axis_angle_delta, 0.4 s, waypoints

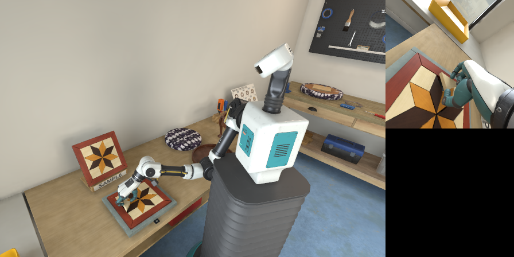R 562 -156 49, 14 -2 -99, 88 46 12, 19, tips 17 22 107, 17 68 108, 7 45 62, -10 43 56, -22 42 50. Base. Camera 484 598 884, -26 -84 -48, -96 26 7

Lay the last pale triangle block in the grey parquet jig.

position: 0.0 0.0 -0.8; rotation: -0.06 -0.97 0.24 0.7; gripper: 0.4; thumb: -0.1 0.5 -0.2; index: 0.1 -0.8 -0.3; middle: 0.0 0.0 0.1; ring: 0.0 0.0 0.0; little: 0.1 -0.1 0.1
base: 0.0 0.0 0.0
